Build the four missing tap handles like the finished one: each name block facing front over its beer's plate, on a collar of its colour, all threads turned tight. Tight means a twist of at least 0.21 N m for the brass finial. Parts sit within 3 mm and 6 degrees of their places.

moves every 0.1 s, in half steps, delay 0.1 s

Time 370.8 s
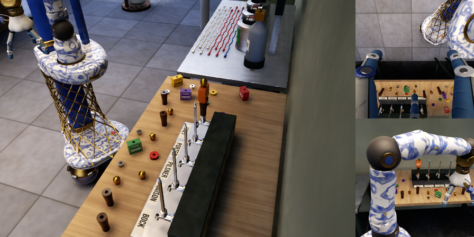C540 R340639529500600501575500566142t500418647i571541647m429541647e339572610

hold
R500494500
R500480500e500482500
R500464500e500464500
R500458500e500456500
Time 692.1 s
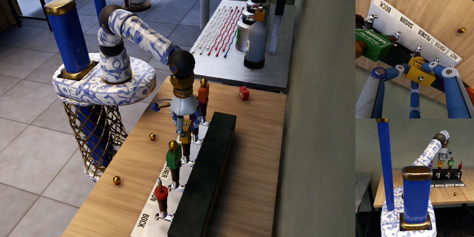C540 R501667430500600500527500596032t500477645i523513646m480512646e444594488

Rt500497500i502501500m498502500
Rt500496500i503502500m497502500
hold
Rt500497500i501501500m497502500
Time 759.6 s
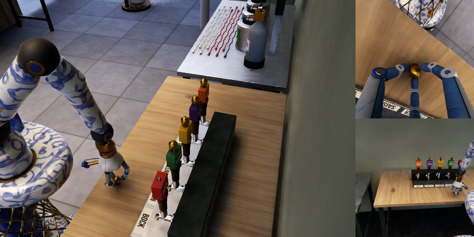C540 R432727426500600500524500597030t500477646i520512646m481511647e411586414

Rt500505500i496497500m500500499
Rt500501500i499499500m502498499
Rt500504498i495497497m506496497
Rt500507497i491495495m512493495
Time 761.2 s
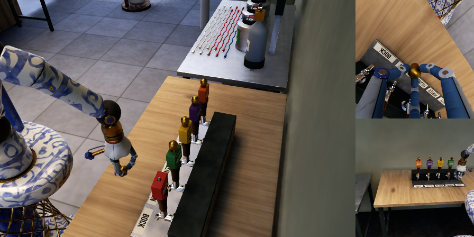C540 R448692411500600500501500600023t500480646i517510646m483510646e390574394

R545424455500480500500
R545422455498480499500
R545424457498482499500
R545424457500482500500
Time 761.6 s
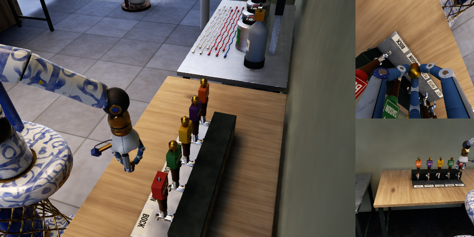C540 R458675401500600500486500599023t500480646i517510646m483510647e387573391

R547424456500480500500
R548428454500480500500
R549434452498482499500
R557450445498482499500
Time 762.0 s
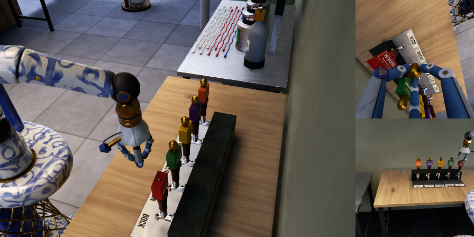C540 R468658391500600501472499596023t500480646i517510646m483510647e389575387

R560472442500482500500
R550488450500486500500
R535494468498492499500
R517496483499496497500
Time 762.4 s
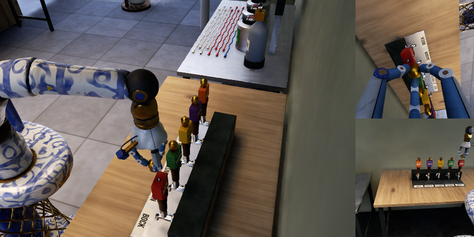C540 R480651379499600501459499591023t500480646i517510646m483510647e399584382

hold
hold
hold
hold
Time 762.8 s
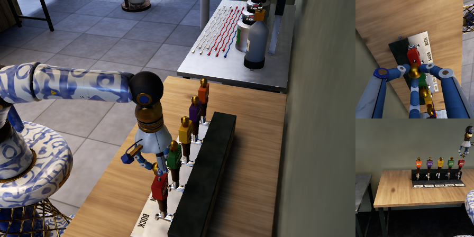C540 R482650377500600501458499591023t500480646i517510646m483510647e401586381

R502512501
R502526501
R502528501
R500522500
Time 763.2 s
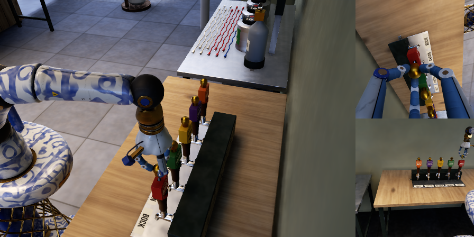C540 R483653377500600500458500591023t500480646i517510646m483510647e401586381

R498516499
R498512499498500499500
R500506500
R500500500500500500500
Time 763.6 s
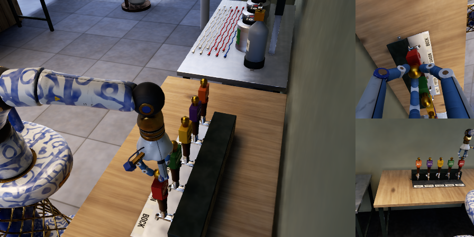C540 R483658377500600500458500591023t500480646i517510646m483510647e401587380

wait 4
R500502500
hold
hold
R500502500500514500500
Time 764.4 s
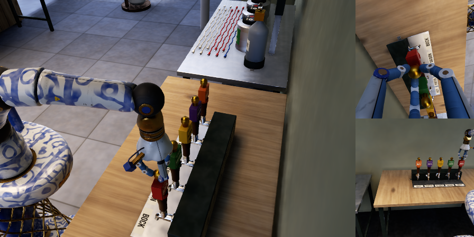C540 R483658377500600500458500591023t500480646i517510646m483510647e401587380

R500500500500542500500
R500500500500568500500
R500502500502588501500
R500500500502598501500
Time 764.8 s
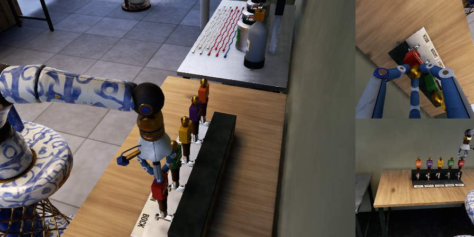C540 R483658377500600500495500600023t500480646i517510646m484510647e401586382

R500500500500602500500
R500502500500602500500
R500500500502600501500
R500500500502600501500
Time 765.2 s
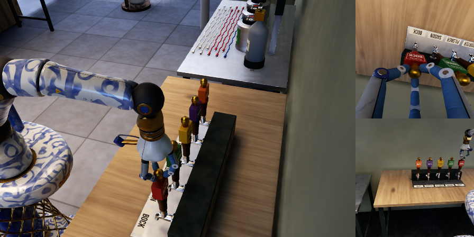C540 R483658377500600500567500575023t500480646i517510646m484510647e402584387

R500502500502600501500
R500502500502602501500
R502500501500602500500
R502500501500600500500t500508497i490496496m510492494
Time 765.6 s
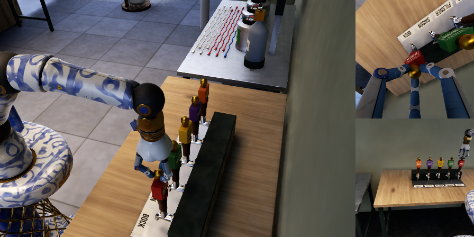C540 R483658377500600500600500506023t500480646i517509646m484510646e403583391

R499502502502600501500
R499502502503600499500
R502500501501600498500
R502502501500602500500
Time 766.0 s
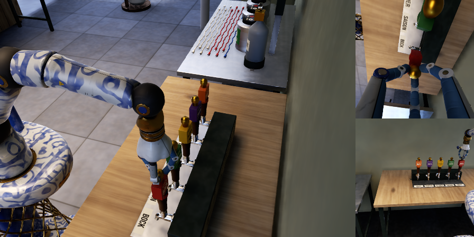C540 R482658377500600500576500435023t500480646i517510646m484510646e404582395

R502502501502602501500
R502500501502602501500
R502500501500600500500
R501502503500600500500
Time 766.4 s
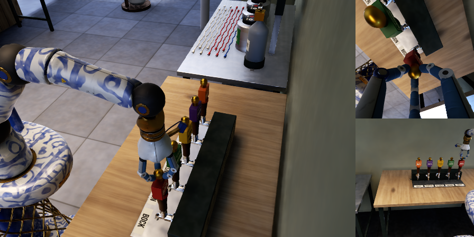C540 R482658377499600500508500400023t500480646i517510646m483510646e405583398

R502502501501602498500
R502502501501602498500
R502500501500600500500
R502502501502600501500
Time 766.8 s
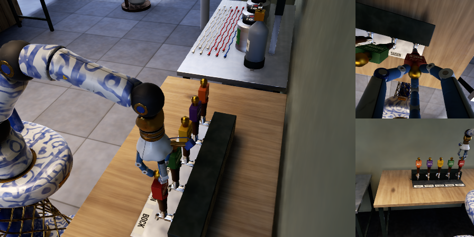C540 R482658377500600500436500424023t500481646i517510646m483510646e406582402

R502502501502602501500
R502502501500594500500
R502502501500578500500
R502500501500552500500
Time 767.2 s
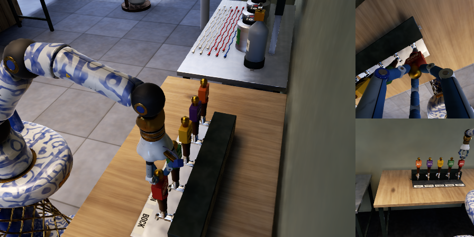C540 R482658377500600500401500486023t500481646i517511646m484510646e408583406

R502502501500522500500
hold
R502500501500500500500
hold
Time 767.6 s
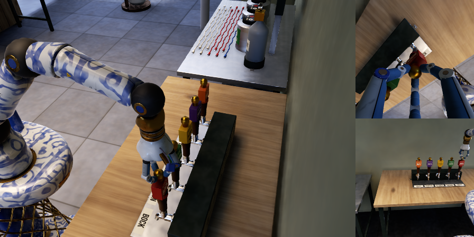C540 R483658377500600500400500504023t500481646i517511646m484510646e408583407

Ri490494495m510491495
R502502501t500504499i495497498m505495498
R502502501500496500500t500501500i499500500m501500500
R502502501500478500500t500499500i501501500m499500500
R500502500500452500500t500498500i501501500m499501500
R500502500500428500500t500497500i502500500m498501500
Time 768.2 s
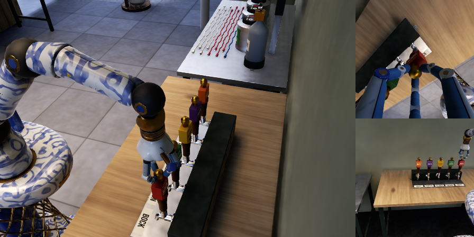C540 R483658377500600500400500492026t500480646i519512647m482511647e408583407

R500500500500410500500t500497500i502500500m498501500
R500498500498400499500
R498498499498396499500
R498498499500396500500m499501500
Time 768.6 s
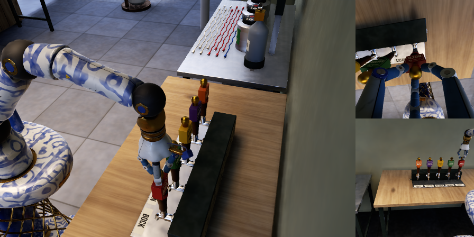C540 R483658377500600500422500437030t500477646i520512647m480512647e407583404

R501500498500396500500t500499500m499501500
R500500500500396500500i501500500
R500500500500396500500t500499500m499500500
R500500500498396499500t500499500m499500500
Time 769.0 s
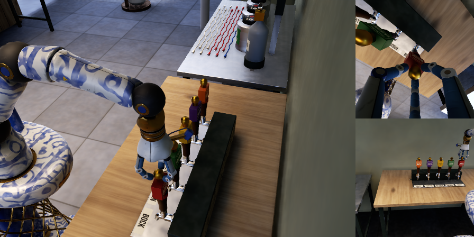C540 R483658377500600500491500400032t500476646i521512647m480513647e406582400

R500500500498396499500
R498498499500396500500
R498500499500396500500
R500500500500396500500
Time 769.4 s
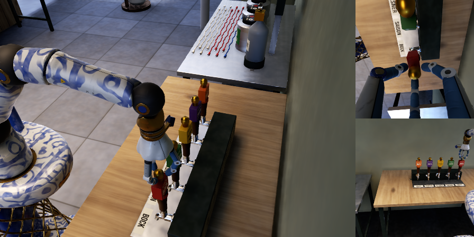C540 R483658377500600500566500425033t500475646i521512647m479513647e404582397

R500500500497396501500
R501500498497396501500
R500498500500396500500
R500498500500396500500
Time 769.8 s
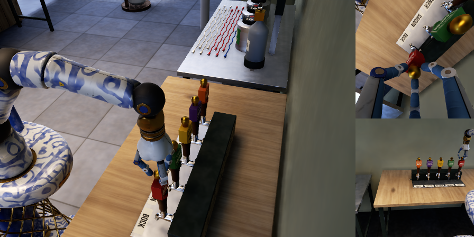C540 R483658377500600499600500495033t500475646i521512647m479513647e404583393

R498500499500398500500e494506475
R500500500500396500500
R500500500498396499500
R500500500498396499500
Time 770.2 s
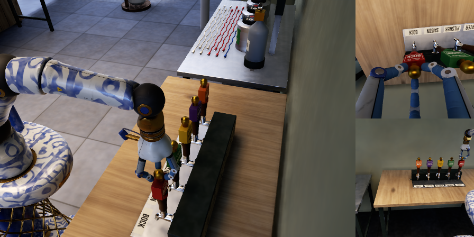C540 R483658377500600500573500568034t500475646i521512647m479513647e403584388

R500498500500396500500
R498498499500396500500
R498500499498396499500
R500500500498398499500t500504500i496498500m504497500
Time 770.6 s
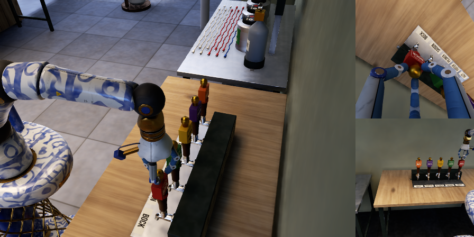C540 R483658377500600500502500600034t500475646i521512647m479513647e402585384

R500500500498398499500
R500500500500396500500t500504500i496498500m505497500
R500500500500396500500t500504501i495497500m505497500
R500500500498404499500t500499500i499499499m501500499
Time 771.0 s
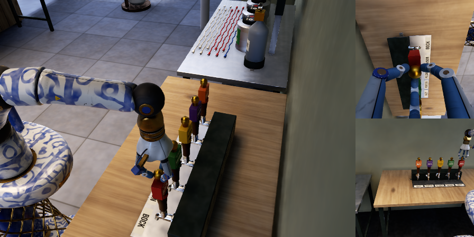C540 R483658377500600500430500571027t500479646i518511647m482510647e402587380

R498498499498418499500t500502498i495496497m505498497
R498500499500460500500t500506497i491494495m510496495
R500500500500520500500t500509496i489493494m512494494
R500498500500566500500t500508497i490493495
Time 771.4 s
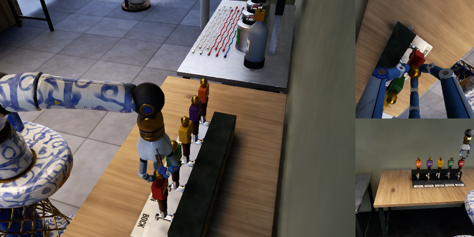C540 R482658377500600500403500524024t500479646i517511646m482509646e401588377

R500498500500592500500
R500498500502604501500e502494514
R500498500502606501500m510493495
R501498498500604500500i489495495
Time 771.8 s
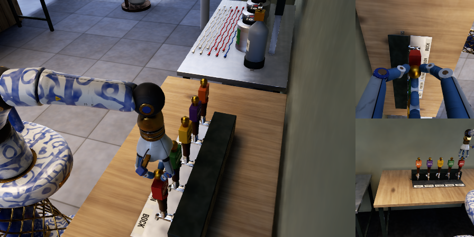C540 R483658377500600500436500577023t500480646i517510646m483509646e402587381

R500498500500606500500
R500498500500606500500
R500500500502606501500
R500498500503606499500
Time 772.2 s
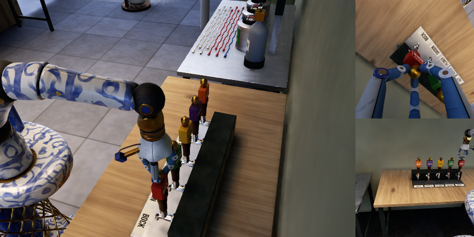C540 R483658377500600500512500599023t500480646i517510646m483509646e402585385

R500498500500606500500
R500500500500606500500
R500500500502606501500
R500498500502604501500
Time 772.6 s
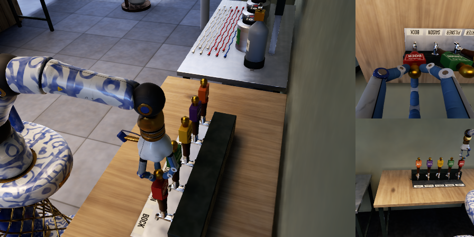C540 R483658377500600500586500551023t500480646i517510646m483509646e403584390

R500498500500606500500
R499500502500606500500
R499500502501606498500
R502498501501606498500
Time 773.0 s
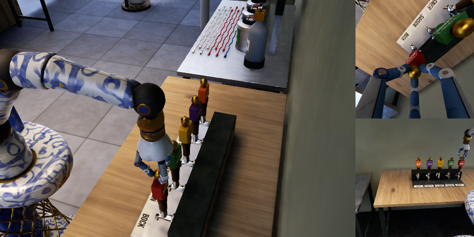C540 R482658377500600500598500482023t500480646i517510646m483509646e404583394

R502500501502604501500
R501500503502606501500
R501500503500606500500
R502500501500606500500
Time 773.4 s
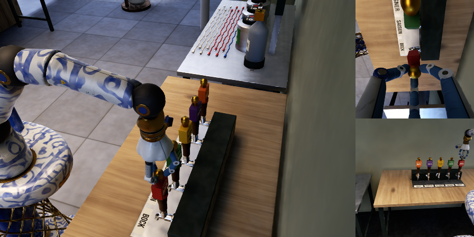C540 R482658377500600500545500411023t500480646i516510646m483509646e405583399

R502500501501606498500
R501500503501606498500
R501500503500606500500e504500511
R502500501502606501500
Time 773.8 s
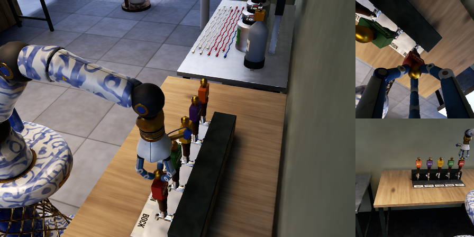C540 R482658377500600500476500403023t500480646i516511646m483509646e406583402

R502500501502604501500
R502500501500604500500
R502500501500606500500
R502500501500598500500t500503499i494497498m505496498
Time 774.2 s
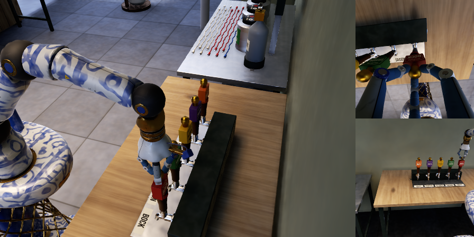C540 R482658377500600500413500451023t500481646i516511646m483509646e407583405

R502500501500582500500t500499500i499500500m500499500
R502500501500556500500i501500500m499500500
R502500501500524500500t500498500i501501500m498500500
Rt500498500i501501500m498501500
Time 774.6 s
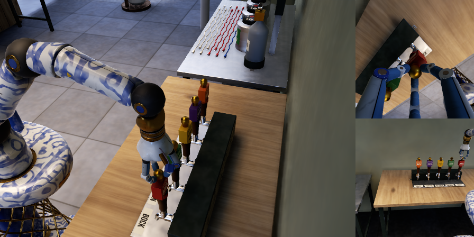C540 R483658377500600500400500510026t500480646i518511647m482510647e408584408

Ri501501499m498501500
hold
R498500499500484500500
R498500499500456500500
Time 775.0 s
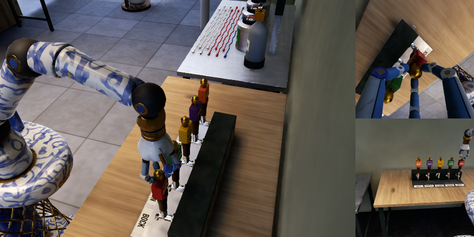C540 R483658377500600500400500507030t500478646i520513646m480511647e408584408

R500500500500430500500t500499500m499501500
R500500500500408500500t500498501i501500501
R498500499498398499500m499501500
R498498499498396499500
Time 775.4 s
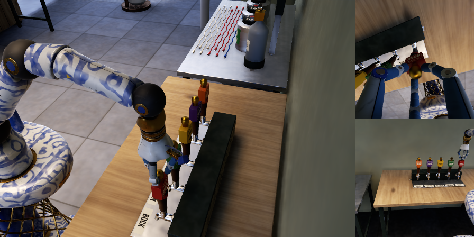C540 R483658377500600500411500454032t500477646i521513646m479512647e407583405

R500498500500394500500t500499500i501500500
R500500500500394500500
R500500500500394500500
R500498500498394499500
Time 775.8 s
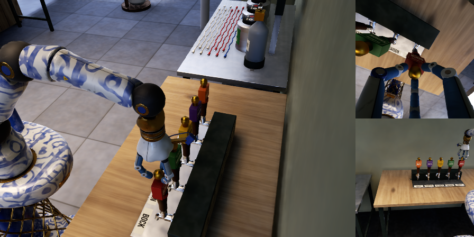C540 R483658377500600500473500404033t500475647i521513647m479512647e406583402

R500500500498396499500
R500500500500396500500
R500500500500394500500
R498500499500396500500
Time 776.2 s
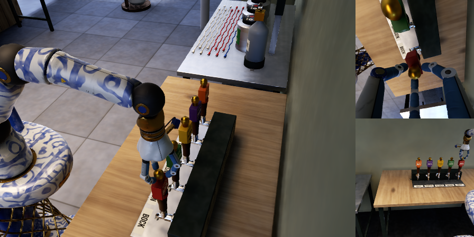C540 R483658377500600500551500414034t500475647i522513647m479512647e405582398

R498500499500396500500
R500500500498394499500
R500500500497394501500
R500500500497394501500
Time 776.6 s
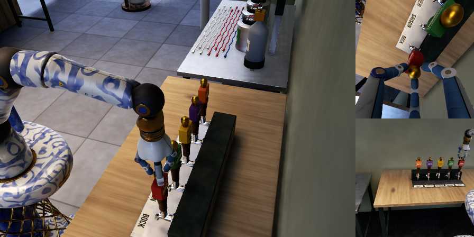C540 R483658377500600500598500478034t500475647i522513647m479512647e404583394

R501500498500394500500
R500498500500396500500
R500498500500396500500e494506475
R498500499498394499500
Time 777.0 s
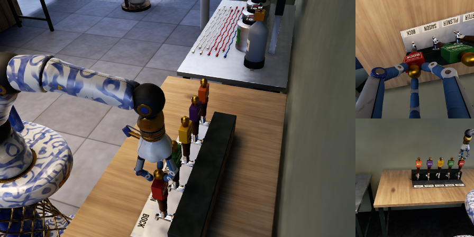C540 R483658377500600500577500563034t500475647i522513647m479512647e403584389

R498500499498394499500
R499500502499396502500
R500500500499394502500
R501500498498394499500
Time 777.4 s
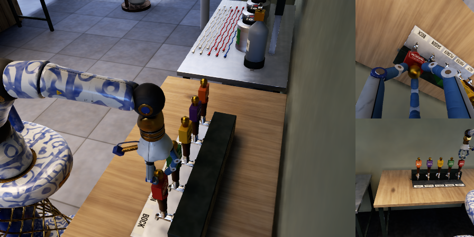C540 R483658377500600500517500599034t500475647i522513647m479512647e402585386

R500500500498394499500t500505500i496497500m505497500
R500500500500396500500
R500500500500396500500t500505500i495497500
R498500499500394500500t500505500i495497500m505497500
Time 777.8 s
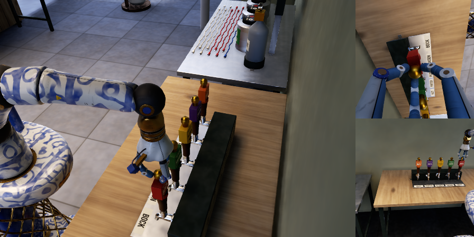C540 R483658377500600500440500580027t500479647i519511647m482510647e402586382

R498500499500402500500t500501499i498499499m502499499
R500498500498418499500t500504498i495496497m508497497
R500500500498460499500t500508496i491494495m512495494
R500500500500520500500t500509496i490493494m514494493
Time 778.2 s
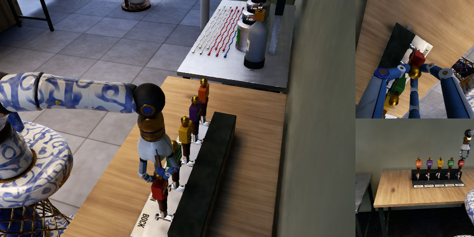C540 R483658377500600499403500526024t500480646i517511647m482509647e401588378

R500498500502566501500m513495494
R500498500502592501500m512494494e499494511
R498498499500602500500i489495495
R498498499500606500500i488495495
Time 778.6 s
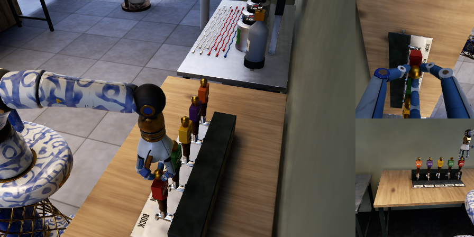C540 R483658377500600500430500571023t500481646i518509646m484510647e402588379

R500498500500606500500
R500498500500606500500
R500498500500606500500
R499498502503606499500
